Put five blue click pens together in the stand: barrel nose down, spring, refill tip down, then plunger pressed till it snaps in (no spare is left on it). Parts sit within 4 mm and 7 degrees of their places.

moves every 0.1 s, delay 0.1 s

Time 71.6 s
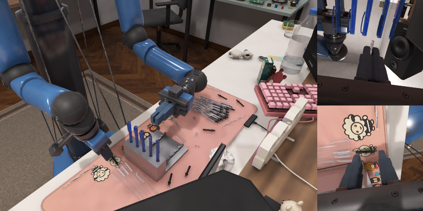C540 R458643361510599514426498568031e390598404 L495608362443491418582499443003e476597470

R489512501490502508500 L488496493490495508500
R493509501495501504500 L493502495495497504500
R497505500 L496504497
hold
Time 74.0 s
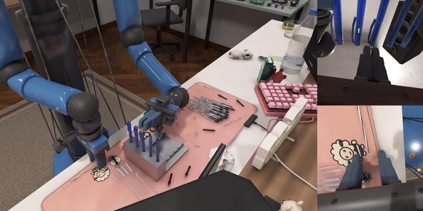C540 R453654361500600500429500570031e387598405 L490610360451475417586500449003e475597469

hold
L500502499
hold
hold
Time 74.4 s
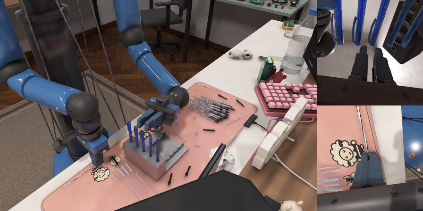C540 R453654361500600500429500570001e387598405 L490610360451475417586500449014e475597469

hold
hold
R500501500 L503500504501500499500
R500497500 L507500509504500498500
R502490501503501497500 L512505512511500495500
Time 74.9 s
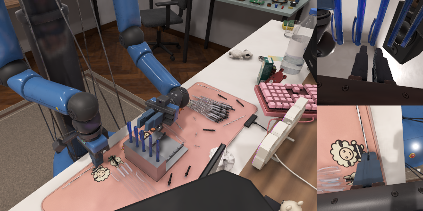C540 R453654361500600500429500570001e386598405 L490610360451476417586500449014e474598469

R505484502507502493500 L516512514520499491508
R509478502510503490500 L521519516527498487500
R512472502513504487500 L527524517531498485500
R517465501516504484500 L530528517533498484500
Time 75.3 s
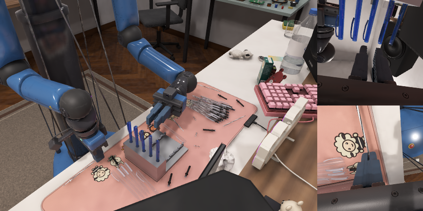C540 R456645362512599511431500573001e388598406 L498616368451512414587503451014e472598475

R521458500519504482500 L532530516533497484500
R524453500520504480500 L532531517533497484500
R526449500521504478500 L532531518533498483500
R526448500521504477500 L532530519534498483500
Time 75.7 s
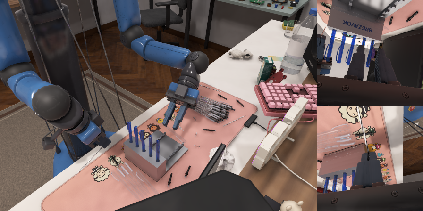C540 R464628362536587532435499576001e393599402 L511627374462557427590504456022e475598472

R526447500521503476500 L531528519533498484500
R527447499521502475500 L530527519532498485500
R528447498521502475500 L528526518531498485500
R527450497520501475500 L523521515526498487500
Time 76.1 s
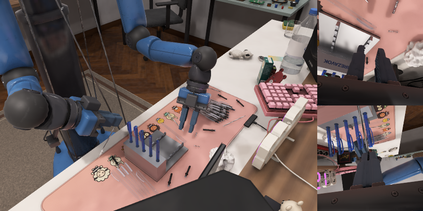C540 R475604362564555553438497578001e398599395 L525639383482591463592503461022e482595463

R525454497518500476500 L517516511521499490500
R522464497516500478500 L511512508514500494500
R518476498513500482500 L506509504507500497500
R513489499508500488500
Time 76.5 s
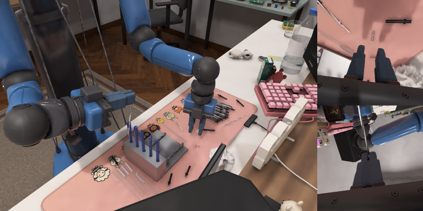C540 R486584360577515562437499578001e401598390 L533646388497600493593500464022e486593455

R509498500504500494500 L501502501
L500501500
R501502500
hold
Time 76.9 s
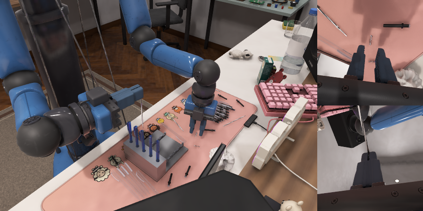C540 R490581360578500563437500578001e402598389 L534647388498600495593500464022e486592454

hold
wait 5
R499504500499499500500 L500507500500499499500
R498507500 L500513500
R499512500 L499515500500499500500
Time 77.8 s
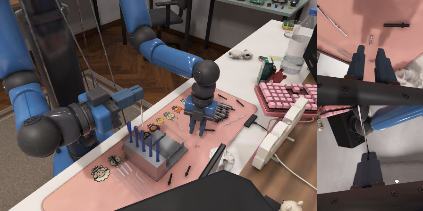C540 R490582360578501563437500578001e402598389 L534648388498600495593500464022e486592454

R500519500 L499512500500499500500
R501532499 L500510500500499500500
R501542499 L500508500
R501539500 L500505500
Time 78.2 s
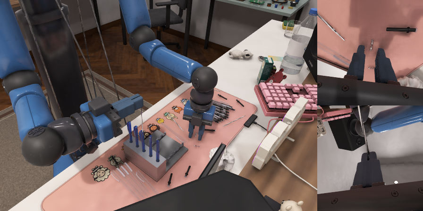C540 R490593359577501564436500577001e402598389 L534653388499600496594500466022e486592454

R500529500 L500504500
R500517499
hold
hold
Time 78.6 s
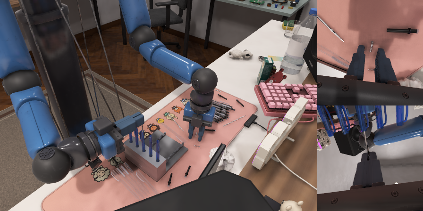C540 R490603359577501563437500577001e402598389 L534653388499600496594500466022e486592454

hold
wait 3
R501501499
hold
hold
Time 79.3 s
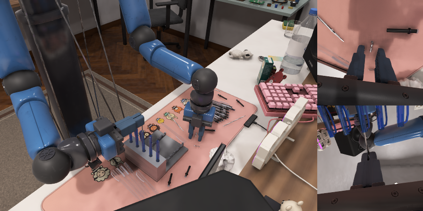C540 R490603359577501563437500577001e402598389 L534653388499600496594500466022e486592454

hold
hold
R501512500
R502522501501500501500
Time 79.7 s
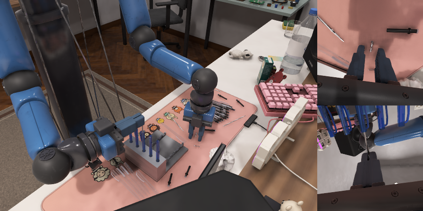C540 R490603359577501563437501577001e402598389 L534653388499600496594500466022e486592454

R503519501
R502511500
R500505499
R498503498
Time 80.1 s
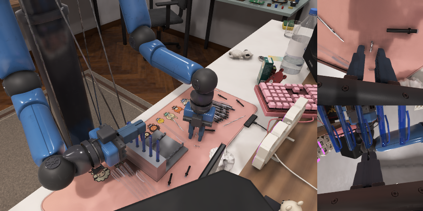C540 R491610359577501563437499577001e403598388 L534653388499600496594500466022e486592454

R499504499
R501506500
R501505500
hold
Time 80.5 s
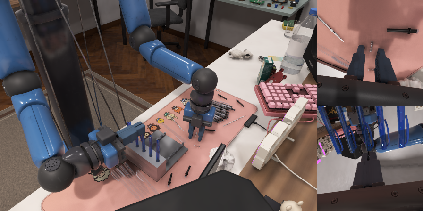C540 R490611359577501563437499577001e403598388 L534653388499600496594500466022e486592454

hold
R501501500500500500513 L500504500500500500478
hold
hold
hold
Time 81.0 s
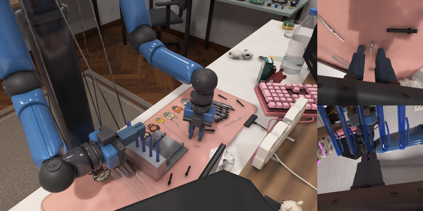C540 R490611359577501563437499577001e403598388 L533654388498600496594500466016e486592454

hold
hold
hold
hold
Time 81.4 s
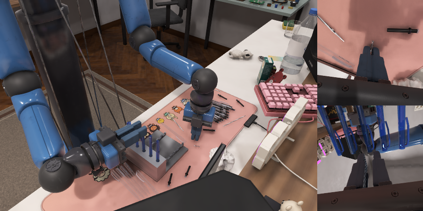C540 R491611359577501563437499577014e403598388 L533653388498600496594500466004e486592454

hold
hold
R496500496500501501500
R492499491501503503500
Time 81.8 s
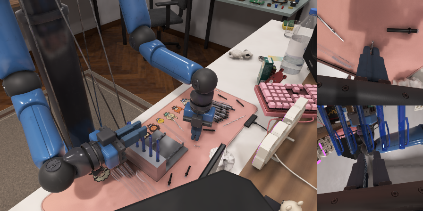C540 R490611359578502563437499578014e402598388 L533654388499600496594500466004e486592454

R492499486505509508500
R495500483510516514500 L500503500
R501503482513521520500 L500498500498501501500
R506505483515524523500 L498492500496502502500
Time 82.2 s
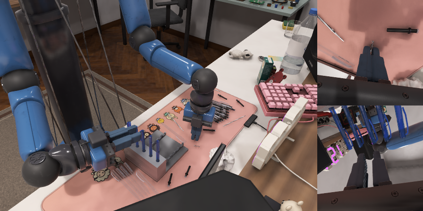C540 R488611352588511546457477588014e398599395 L533653388498600495594500465004e486592454

R509507484515526523500 L491484497491505506500
R511509485515526523500 L482477492484508512500
R512511487516526524500 L472472489478510516500
R512513488516526524500 L466469486475511517500
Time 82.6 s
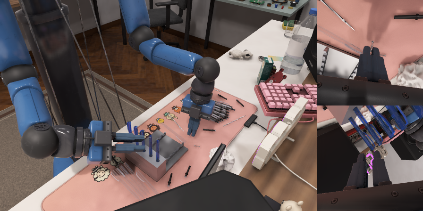C540 R492614345591537516506450586014e394599402 L526643385481595474589505455004e484594460

R513514489515526524500 L462468484473509517500
R513515489515526524500 L460467483472508517500
R512517490516526524500 L459466484471506517500
R512518491516527524500 L458466484471504517500
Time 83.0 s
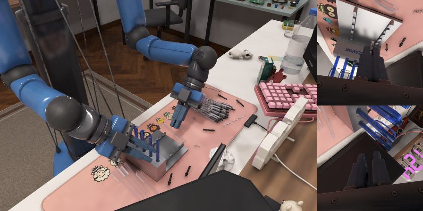C540 R498620340574567495555443561014e398599397 L509628378455569443581505442004e479597468

R512519493515527524500 L458466484471501517500
R511520495515526524500 L459466484471499516500
R510521496516526524500 L461469485472497516500
R510523497516526524500 L463472486474495516500
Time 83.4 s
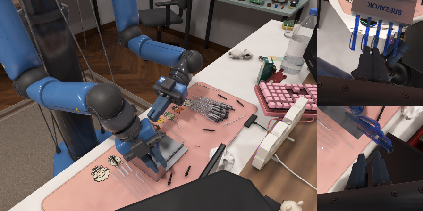C540 R503629338542590490590460520014e414596387 L491613371444528422581499442004e470598476

R510526498515525523500 L470480489478494514500
R509528500514523522500 L477488492483495511500
R506528502511519518500 L485496495489496508500
R503526502509515514500 L491501497495498504500
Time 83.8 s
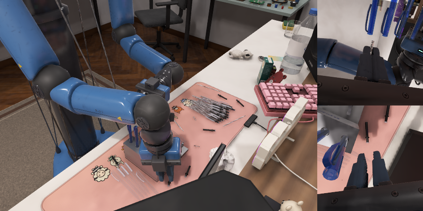C540 R507640338510600501598491482014e433588377 L481606368448497415586499448004e465599482

R500521502506509508500 L496503499498499502500
R499514502502504503500 L498502500
R499509501501502501500
hold
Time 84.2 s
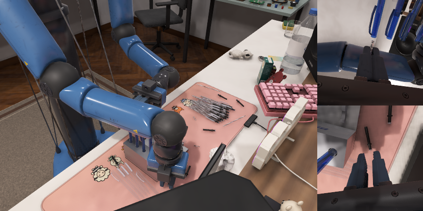C540 R507647338502600506596500472014e437585375 L480607367449495414586500449004e465599483

hold
hold
R501509501500499500500 L501504500
R502516502500498500500 L501506500
R502516501 L500508500
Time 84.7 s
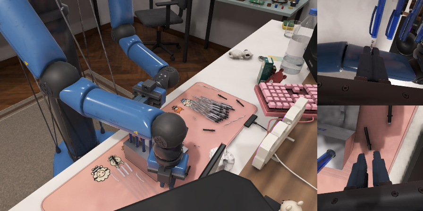C540 R507649339502600507596500473014e438585375 L480608368449495414586500449004e465599483

R502513500 L500509500
R501509501 L500508500
R500506501 L500506500
L500504501
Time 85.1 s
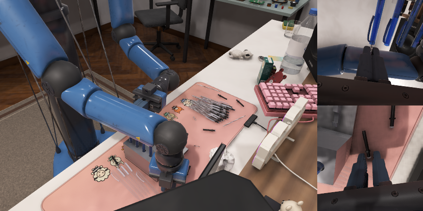C540 R508653339502600507596500474014e438584374 L480611367449495414586500449004e465599482

hold
hold
L500501499
hold
hold
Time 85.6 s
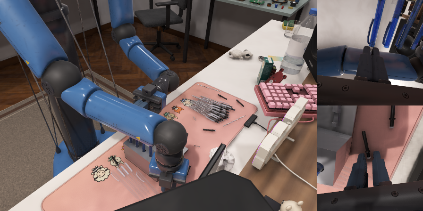C540 R508653339502600506596500474014e438584374 L480611368449495414586500449004e465599482

R499502500
R499500500500500500486 L500501500500501500510
hold
hold
hold
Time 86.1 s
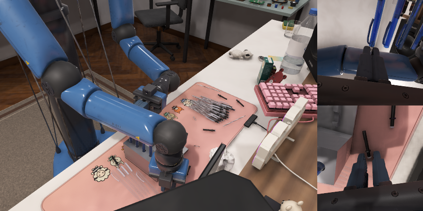C540 R508653339502600506596500474005e438584375 L480611368448495415585500448009e465599482

hold
hold
R500500500 L501501501
R500496500500499499500 L503500505501499500500
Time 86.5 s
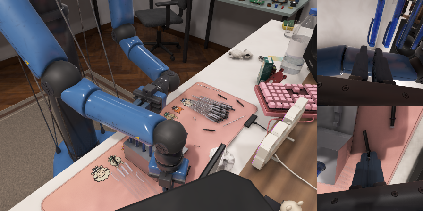C540 R508653339502600506596500474004e438584375 L480611368448495415586500448014e465599482

R501491499498497498500 L507501510504498499500
R505483496494492494500 L515506515512495498500
R509477492490486489500 L523511519520492497508
R512470490487481486500 L532518523527490497500
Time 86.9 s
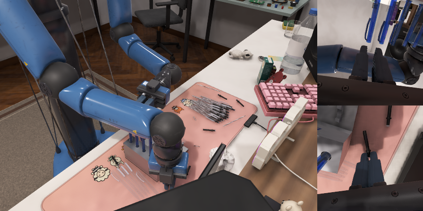C540 R510646337511599499598489486004e434587377 L486613374455512412589506455014e461598486

R514465488485479483500 L538524525531488496500
R514464489484477482500 L541527526532487495500
R512464491483477482500 L542528526532487496500
R511465494483477482500 L542529527533487496500
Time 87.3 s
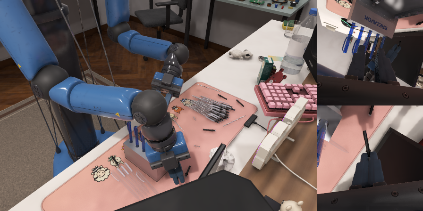C540 R515631333535592485593468520004e427591381 L501622384470549418595515474022e460598486

R509467496483476481500 L542529529533487495500
R506469498483476481500 L543528529533487495500
R503470502483476481500 L542528529533487495500
R500472505483476481500 L539527528532487496500
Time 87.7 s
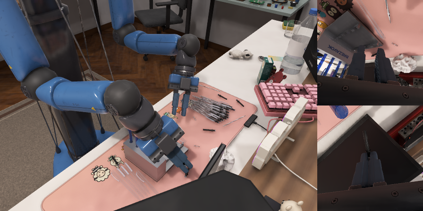C540 R518615332568571482563455564004e415596386 L522636398491587452599513505022e469599478

R497475507483475480500 L536525526530488496500
R493478510482475480500 L529521522527490496500
R490480513482476481500 L521517516522492497500
R487484517483476481500 L513512510514495498500
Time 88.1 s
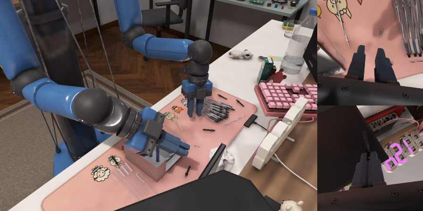C540 R516605335588548494527462589004e407597389 L534644407500599485597503523022e476598471

R483487519483476481500 L507508506507498499500
R480492521484477482500 L503505503
R479496521485478484500 L500503500501500500500
R481500519487481486500
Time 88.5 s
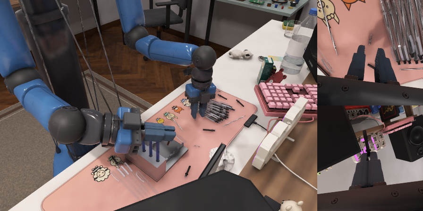C540 R507600345595522521482487598004e400598394 L537647409502600495596500526022e480597468

R484503516490486489500 L500501500
R488505511494492493500
R492505507497496497500
hold
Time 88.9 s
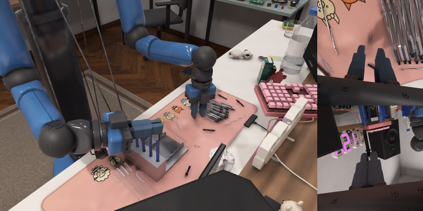C540 R502601350594514532468500595004e399599395 L537647409502600495596500526022e480597467

R499502501
hold
hold
R500503500 L499509499500499500500
R500504499500499500500 L499517499500498500500
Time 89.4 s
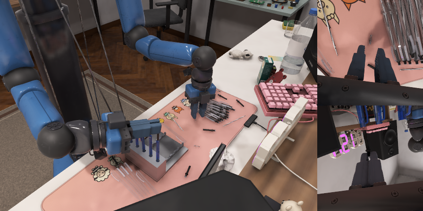C540 R501601350594514532467500594004e399599395 L537647409502600495596500527022e480597468

R500505499 L499518500500498500500
R500506500 L500514500
R500508501 L500509500
R500508501 L500505500
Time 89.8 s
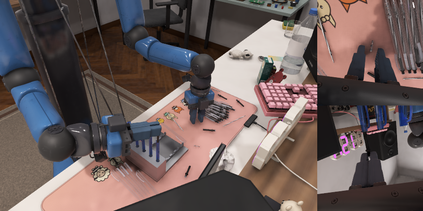C540 R501604350593514533466500594004e399598395 L537653409501600496596500529022e479597468

R500505500
L500504500
hold
hold
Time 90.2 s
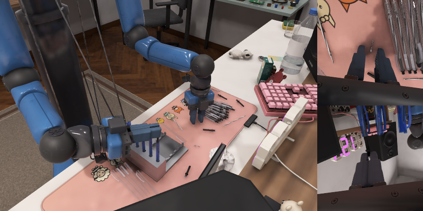C540 R501605350593514533466500594004e399598395 L537653409502600496596500529022e479597468

R501500500504500502500 L500504500499500500478
R501499500507500503500
L500504500500500500500
R500503500
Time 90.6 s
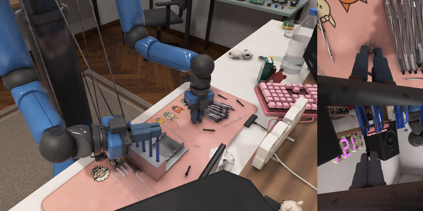C540 R501604350593514534467494594004e399598394 L537653409501600495596500529004e479597468

R500507500
R501510500
R501512500498500499500
R501513500495500498500
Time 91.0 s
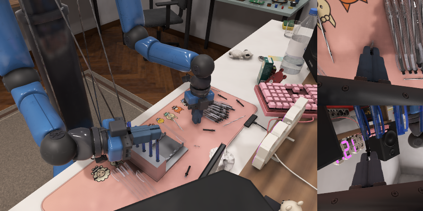C540 R501607350593514534466494594004e399598394 L537653409501600495596500529004e479597468

R501514499495501499500
R501514499497501501500
R501511500498500502500
R500510500
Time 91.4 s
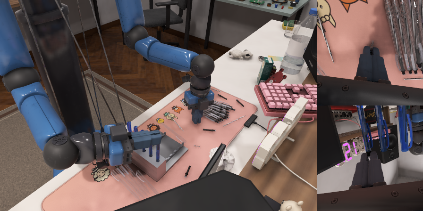C540 R502611350594514533467500594004e399598395 L537653409501600495596500529004e479597468

R500511500
hold
hold
R500504500500500502500
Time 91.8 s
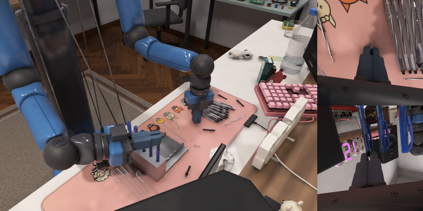C540 R501611350594514533467501594004e399598394 L537653409502600495596500529004e479597468

R500499500501500501510
R501498500
hold
hold
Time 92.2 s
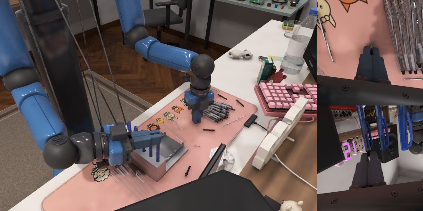C540 R501611350593514533467500594013e399599395 L537653409501600495596500529004e479597468

hold
hold
hold
R500497499
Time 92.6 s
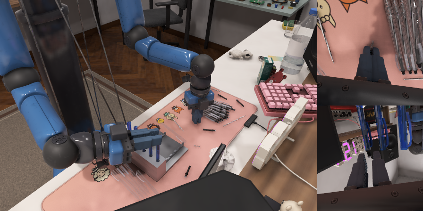C540 R501610350593514533467500594014e399599395 L537653409501600495596500529004e479597468

R501492499501502501500 L500503500
R504490497505508504500 L500498500498500500500
R508489494509514508500 L498491498495501500500
R511491491512519512500 L491482490487504500500
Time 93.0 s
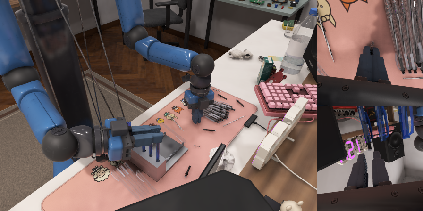C540 R503606348596518523478491597014e397599397 L537652408501600492596501528004e478597469

R513494489514522514508 L482475481479507501500
R514497488516524514500 L473470473472509501500
R514501489516525514500 L468467468469510501500
R514504489516525515500 L465467466468511501500
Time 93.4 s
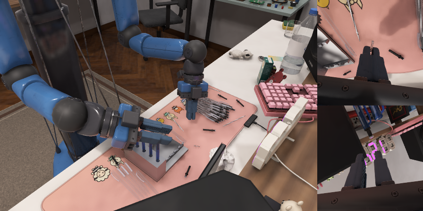C540 R509604344593537496516469593022e396599398 L526639398497590456599510514004e470599477

R513507489516525515500 L463467464468511501500
R512509490516525515500 L462467464468510501500
R511511492516526515500 L461467464468510501500
R509514493516526515500 L460467465467511502500
